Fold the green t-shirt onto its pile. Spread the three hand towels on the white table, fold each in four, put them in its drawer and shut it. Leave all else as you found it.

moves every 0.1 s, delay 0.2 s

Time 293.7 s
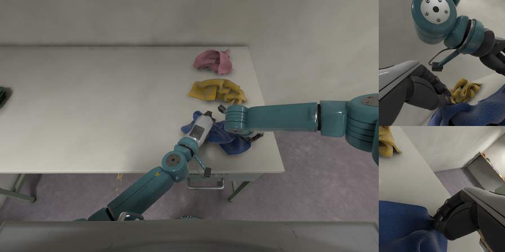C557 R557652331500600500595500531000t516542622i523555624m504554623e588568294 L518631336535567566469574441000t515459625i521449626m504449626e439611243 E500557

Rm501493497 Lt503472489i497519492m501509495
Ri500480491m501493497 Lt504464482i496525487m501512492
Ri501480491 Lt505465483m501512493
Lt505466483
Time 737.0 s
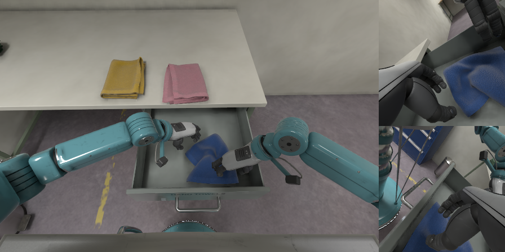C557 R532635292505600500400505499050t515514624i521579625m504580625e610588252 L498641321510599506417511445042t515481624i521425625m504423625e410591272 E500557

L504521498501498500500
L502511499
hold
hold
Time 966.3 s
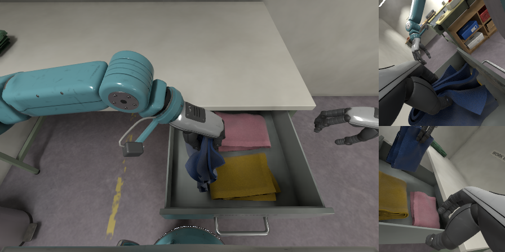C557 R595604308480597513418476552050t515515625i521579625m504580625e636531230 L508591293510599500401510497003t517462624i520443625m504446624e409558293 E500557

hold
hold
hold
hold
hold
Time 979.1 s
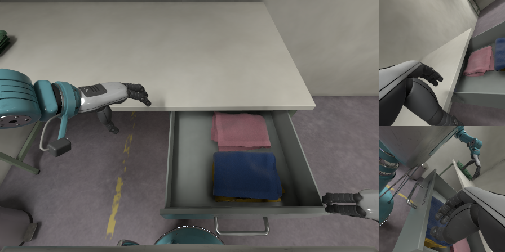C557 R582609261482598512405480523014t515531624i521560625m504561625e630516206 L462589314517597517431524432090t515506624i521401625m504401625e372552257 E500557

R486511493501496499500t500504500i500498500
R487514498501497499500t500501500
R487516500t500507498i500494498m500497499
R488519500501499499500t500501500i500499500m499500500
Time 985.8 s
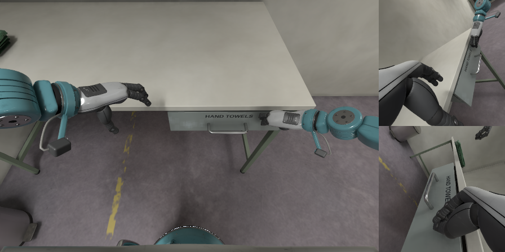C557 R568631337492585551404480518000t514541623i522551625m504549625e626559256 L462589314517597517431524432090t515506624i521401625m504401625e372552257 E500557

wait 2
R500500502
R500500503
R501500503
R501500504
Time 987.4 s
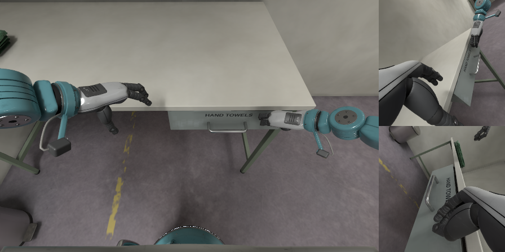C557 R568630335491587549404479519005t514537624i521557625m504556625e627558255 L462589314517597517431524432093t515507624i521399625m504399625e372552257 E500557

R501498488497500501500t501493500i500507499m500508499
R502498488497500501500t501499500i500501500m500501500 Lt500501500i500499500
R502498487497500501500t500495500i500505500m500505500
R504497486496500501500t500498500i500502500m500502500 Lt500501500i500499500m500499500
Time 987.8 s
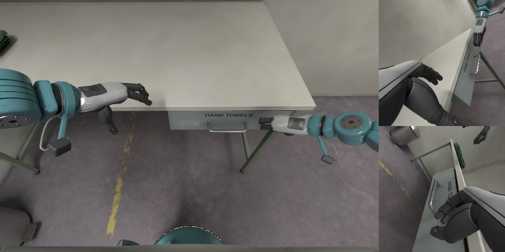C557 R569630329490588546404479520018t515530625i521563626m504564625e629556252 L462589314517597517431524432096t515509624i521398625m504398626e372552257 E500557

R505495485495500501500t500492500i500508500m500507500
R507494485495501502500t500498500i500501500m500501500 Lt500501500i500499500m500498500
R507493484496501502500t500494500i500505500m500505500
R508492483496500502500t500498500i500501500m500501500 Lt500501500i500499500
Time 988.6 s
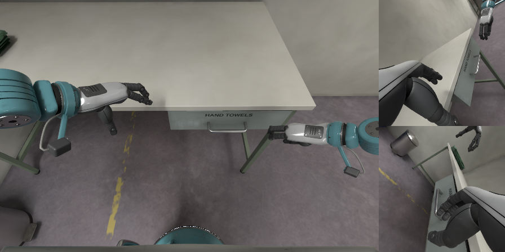C557 R573625316487592536405478523037t515521624i521573626m504573625e633549243 L462589314517597517431524432096t515511623i522396625m504395626e372552257 E500557

R508490488496501502500t500493500i500506500m500506500
R508491489496501502500t500498500i500501500m500501500
R508490490496501501500t500494500i500506500m500506500
R508489491496502501500t500499500i500502500m500502500
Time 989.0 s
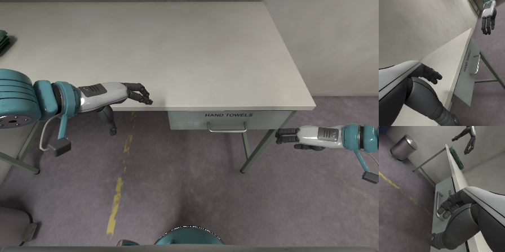C557 R577621310485594530406477526047t515516624i521577626m504578625e635544238 L462589314517597517431524432096t515512623i522395624m504394626e372552257 E500557

R509488491496502501500t500494500i500507500m500507500
R509487491497502502500t501498500i500502500m500502500
R509486492497502502500t501493500i500506500m500506500
R509486493497502501500t500497500i500502500m500502500
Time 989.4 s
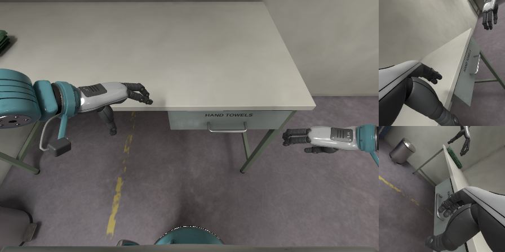C557 R581617306485596525407477530056t515512625i522582626m504583625e635539234 L462589314517597517431524432096t515512623i522395624m504394626e372552257 E500557

R509487493496502501500t500493500i500507500m500507500
R508488493496502502500t500497500i500503500m500503500
R507489494496502502500t500493500i500507500m500507500
R506490495497502501500t500497500i500503500m500503500
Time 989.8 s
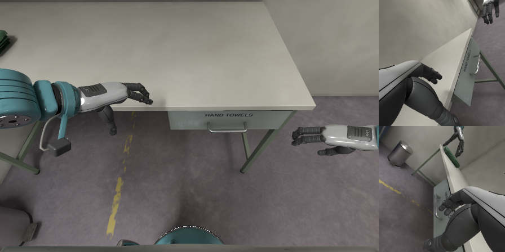C557 R584611302483596521409477534067t515506625i522588626m504588625e636534229 L462589314517597517431524432096t515512623i522395624m504394626e372552257 E500557

R505492496497502501500t500492500i499508500m500508500e500498493
R504494497497501502500t500489499i499511499m500511500
R503496498498501501500t500488498i500511498m500512500
hold
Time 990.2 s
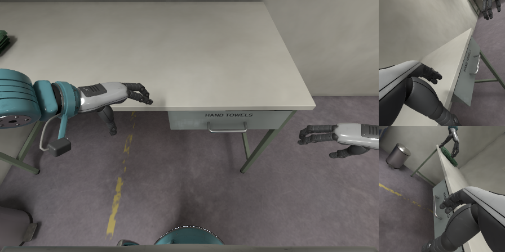C557 R587607300482597517410477538080t515499625i521595626m504594625e636532226 L462589314517597517431524432096t515512623i522395624m504394626e372552257 E500557

R500500500
hold
hold
hold
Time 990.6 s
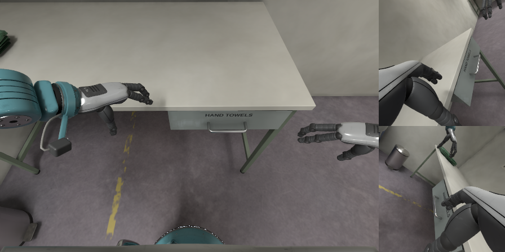C557 R588606299481597515411476539096t515488623i521603625m504606625e636532225 L462590314517597517431524432096t515512623i522395624m504394626e372553257 E500557

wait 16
E507497
E528486
E561470
E594453
E617442
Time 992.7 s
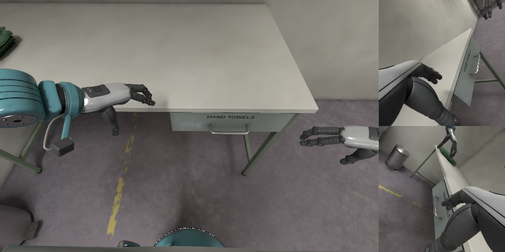C557 R589606298481597516412476540096t515488623i521604625m504606625e635532223 L464590314517597517430524433096t515512623i522395624m504394626e373553259 E501557

E624438
E614443
E589456
E553473
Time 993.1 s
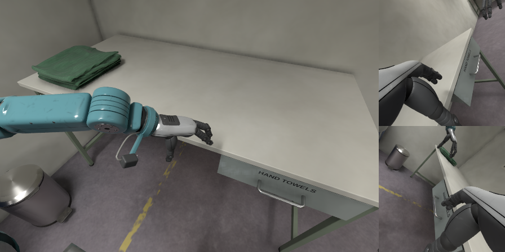C546 R608610255489597522434476572096t515488623i521604625m504606625e622536168 L499594319522597509409524466096t515512623i522395624m504394626e394557304 E524545

hold
hold
hold
hold
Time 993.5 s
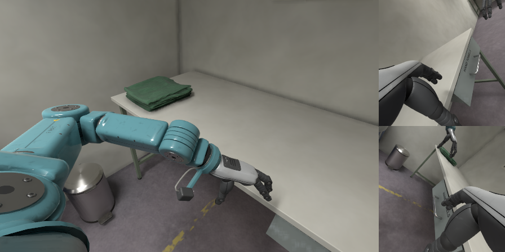C535 R611615212497597524465476591096t515488623i521604625m504606625e592540126 L533598311524597500403524501096t515512623i522395624m504394626e429561335 E545535

hold
hold
hold
hold
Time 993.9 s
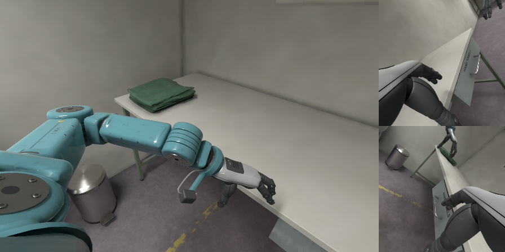C534 R611615211498597524466476591096t515488623i521604625m504606625e591541125 L533598311524597500403524502096t515512623i522395624m504394626e430561336 E546534

hold
hold
hold
hold
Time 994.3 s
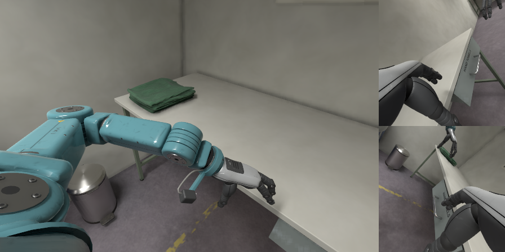C534 R611615211498597524466476591096t515488623i521604625m504606625e591541125 L533598311524597500403524502096t515512623i522395624m504394626e430561336 E546534

done
